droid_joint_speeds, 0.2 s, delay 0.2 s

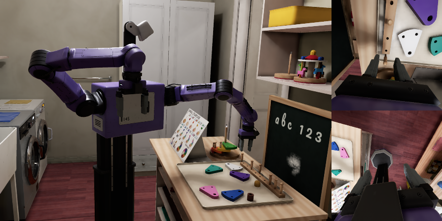R joints 151 47 61 114 -10 -115 95, 386 -175 1259, 0 0 -100, 0 -100 0, 94. L joints 106 28 -62 86 83 -63 67, 253 695 915, -6 3 -100, -47 -88 0, 42. Torso joints 830. Base. Camera 1365 -740 1505, -79 58 -21, 59 81 3

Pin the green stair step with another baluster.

[-0.01, 0.00, 0.00, 0.01, -0.01, 0.01, 0.00, 0.00, -0.17, -0.19, 0.18, -0.37, -0.01, -0.09, 0.61, 0.62, 0.003, 0.000, 0.000, 0.00]
